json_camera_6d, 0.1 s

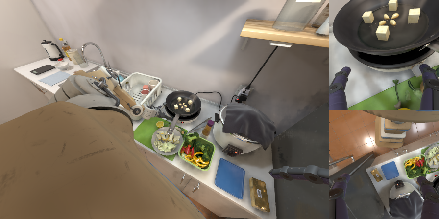R 250 161 163, 0 68 73, -58 -59 56, 126, tips 0 -74 146, 0 74 147. L 18 26 844, 50 5 87, 63 67 -40, 126, tips 0 77 145, 0 -74 147. Base. Head 54 47. Camera 702, 0 -68 -73
{"right": {"position": [0.250, 0.161, 0.163], "rotation": [-0.813, 0.426, -0.396, -0.582, -0.593, 0.556], "gripper": 0.126, "thumb": [0.000, -0.074, 0.146], "index": [0.000, 0.074, 0.147]}, "left": {"position": [0.018, 0.026, 0.844], "rotation": [0.599, -0.741, -0.304, 0.626, 0.670, -0.399], "gripper": 0.126, "thumb": [0.000, 0.077, 0.145], "index": [0.000, -0.074, 0.147]}, "base": [0.000, 0.000, 0.000], "head": [0.950, 0.819]}

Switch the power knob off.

{"right": {"position": [0.250, 0.161, 0.163], "rotation": [-0.813, 0.427, -0.396, -0.582, -0.594, 0.556], "gripper": 0.126, "thumb": [0.000, -0.074, 0.146], "index": [0.000, 0.074, 0.147]}, "left": {"position": [0.006, 0.026, 0.853], "rotation": [0.607, -0.734, -0.304, 0.622, 0.677, -0.392], "gripper": 0.122, "thumb": [0.000, 0.073, 0.147], "index": [0.000, -0.074, 0.147]}, "base": [0.000, 0.000, 0.000], "head": [0.949, 0.818]}
